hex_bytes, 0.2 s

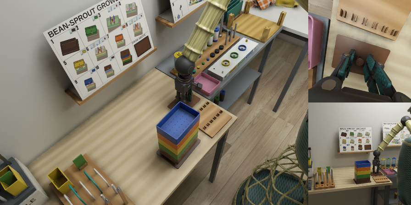R 73 935 777, 0 100 -1, -69 -1 -72, 34. Base. Camera 1767, -6 77 63, 100 8 0

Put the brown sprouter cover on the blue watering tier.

7FF7FD805800800800E3A800800800
